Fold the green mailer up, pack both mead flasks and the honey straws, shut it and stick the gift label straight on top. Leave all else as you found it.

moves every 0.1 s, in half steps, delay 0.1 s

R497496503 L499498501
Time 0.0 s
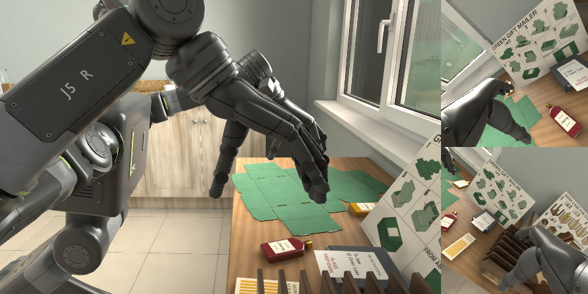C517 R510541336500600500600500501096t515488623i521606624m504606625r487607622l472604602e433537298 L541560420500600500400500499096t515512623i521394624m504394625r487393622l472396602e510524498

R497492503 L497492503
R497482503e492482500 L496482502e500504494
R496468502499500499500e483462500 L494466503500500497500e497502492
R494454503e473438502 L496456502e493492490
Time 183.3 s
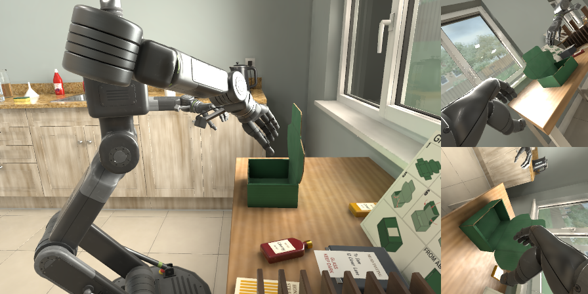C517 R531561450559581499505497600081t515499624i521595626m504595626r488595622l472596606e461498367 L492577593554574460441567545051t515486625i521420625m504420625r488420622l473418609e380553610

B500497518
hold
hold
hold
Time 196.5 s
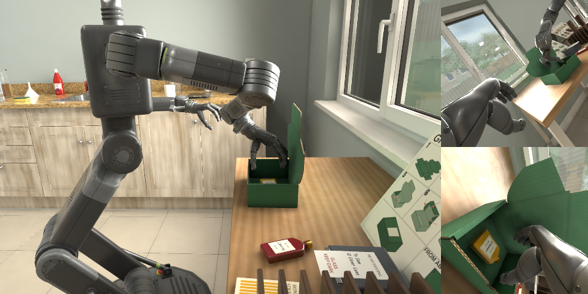C517 R536589488504581442600498505081t515499625i521595626m504595626r488595622l473595607e522520445 L490578595555574461439567543051t515486625i521420625m504420625r488420622l473418609e377553608

R487472455505466513500
R490484455506464511500
R489492454506462514500
R490494455507462513500
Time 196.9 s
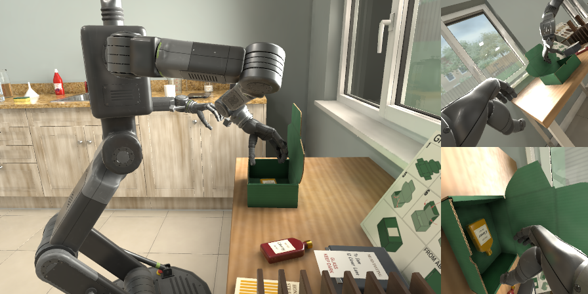C517 R534584480512584447595505530081t515498625i521595626m504595626r488595622l472596606e522511430 L490578595555574461439567543051t515486625i521420625m504420625r488420622l473418609e377553608

R490494455506464511500
R490494455506464511500
R490494455506464514500
R490494455506464514500
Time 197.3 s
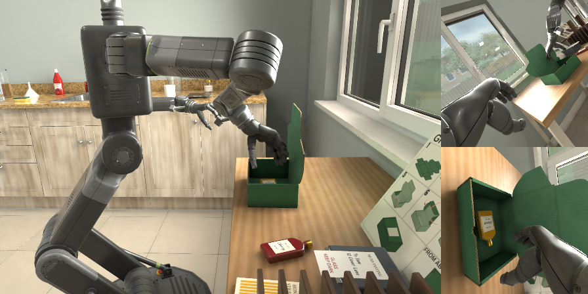C517 R532583471518587455583511554081t515498625i521595626m504595626r488596622l472596606e516506411 L490578595555574461439567543051t515486625i521420625m504420625r488420622l473418609e377553608

R490494455507464513500
R490494455507462513500
R492494454507462513500
R493494455506464511500
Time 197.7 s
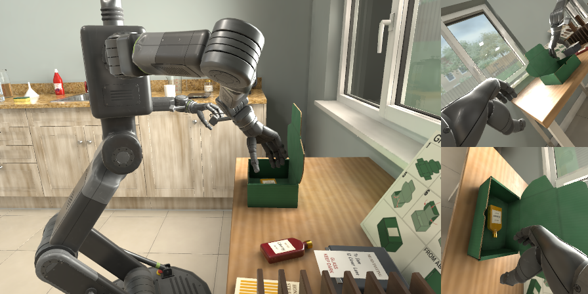C517 R530582462520591464564516575081t515498625i521595626m504595626r488596622l472596606e504502392 L490578594555574461439567543051t515486625i521420625m504420625r488420622l473418609e377553608

R492494456506464511500
R492496456506462514500e421504444
R493494458506462514500e425510454
R492494459506462511500e437508465
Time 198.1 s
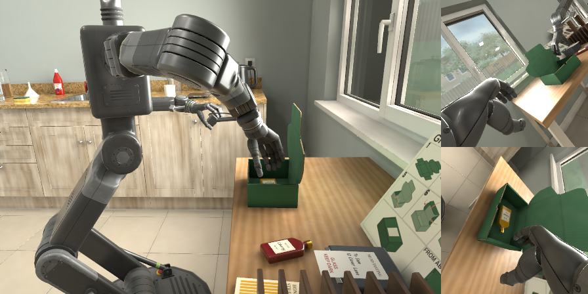C517 R528581453521594473541517590081t515498625i521595626m504595626r488596622l472596606e488501378 L490578594555574461439567543051t515486625i521420625m504420625r488420622l473418609e377553608

R493492463506462511500
R494492469506462511500
R492490476506462514500
R491490480506462514500
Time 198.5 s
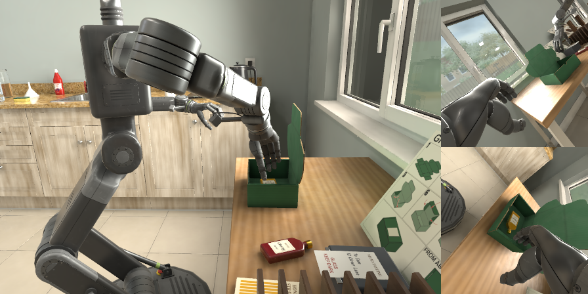C517 R526580446518597483511515598081t515498625i521595626m504595626r488596622l472596606e476503371 L490578594555574461439567543051t515486625i521420625m504420625r488420622l473418609e377553608

R491488486507462513500
R490488493506462511500
R490488502505462513500
R489486509506462514500
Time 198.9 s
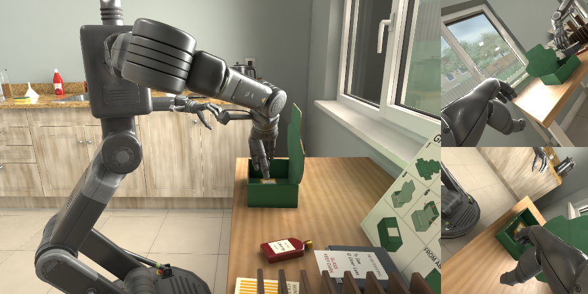C517 R524578444514599491487511599081t515498625i521595626m504595626r488596622l472596606e475502371 L490578594555574461439567543051t515486625i521420625m504420625r488420622l473418609e377553608

R489484517506462514500
R488484527505462513500
R487484531505462513500
R487482534506464511500e547488526
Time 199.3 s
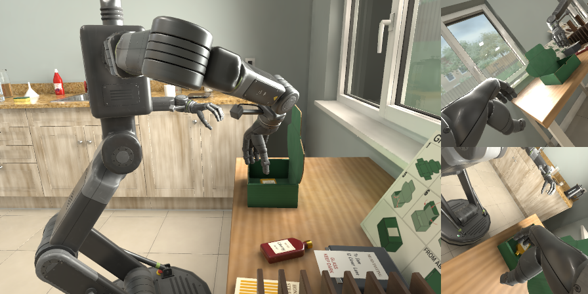C517 R521574449506600499457504590081t515498625i521595626m504595626r488596622l472596606e484501375 L490578594555574461439567543051t515486625i521420625m504420625r488420622l473418609e377553608

R488480536506464511500e549486530
R488482533506466511500e548488531
R492490520503478508500
hold
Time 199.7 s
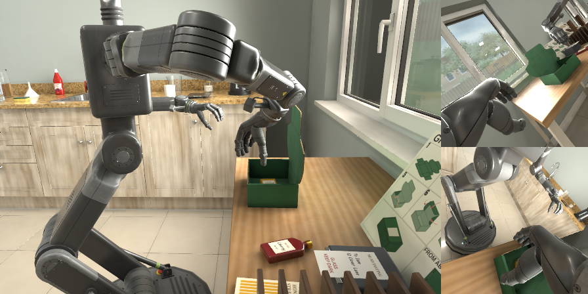C517 R518571455499600503439497579081t515498625i521595626m504595626r488596622l472596606e491499380 L490578594555574461439567543051t515486625i521420625m504420625r488420622l473418609e377553608

hold
hold
B500499496
B499497485
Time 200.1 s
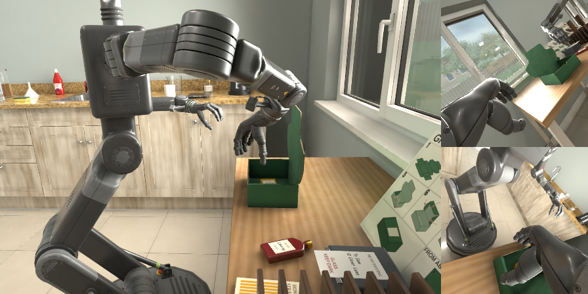C517 R518571455498600503437497578081t515498625i521595626m504595626r488596622l472596606e493499381 L490578594555574461439567543051t515486625i521420625m504420625r488420622l473418609e377553608

B498494469
B497491454
R500500497 B497488442
B496486434
